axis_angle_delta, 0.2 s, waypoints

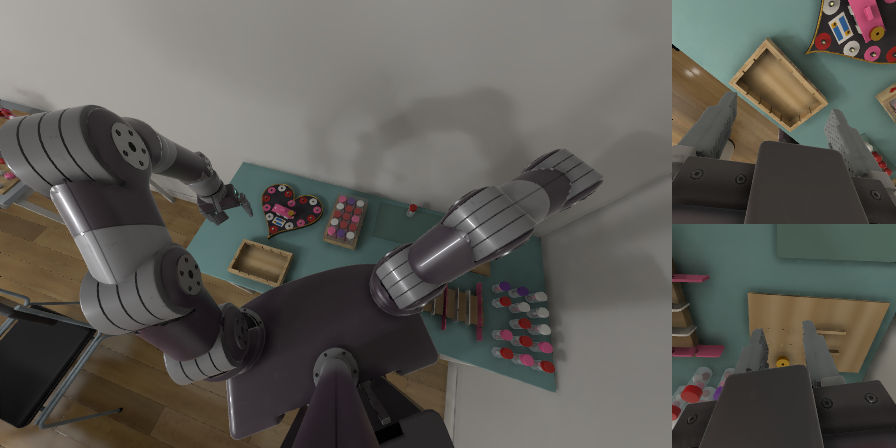R 148 -577 112, 1 2 -100, 94 -35 0, 38. L 426 188 259, 0 0 -100, 0 -100 0, 94. Base. Head -17 63. Camera 2 -21 880, 43 -13 -89, -30 -95 0

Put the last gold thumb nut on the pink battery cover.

right position: -3.6 -5.9 -0.5; rotation: -0.33 0.13 0.93 2.7
left position: 0.0 0.0 0.0
base: 0.0 0.0 0.0
